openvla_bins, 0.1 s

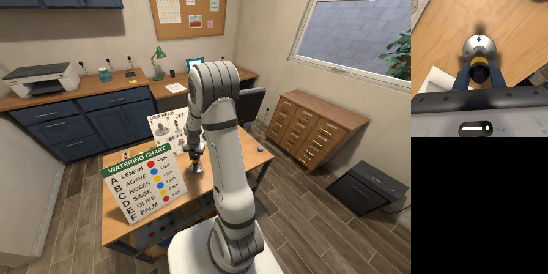R -62 128 811, 0 73 69, 97 17 -19, 33. Base. Camera 743, 0 -73 -68

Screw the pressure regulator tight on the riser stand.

128 128 128 128 144 143 64 128 128 128
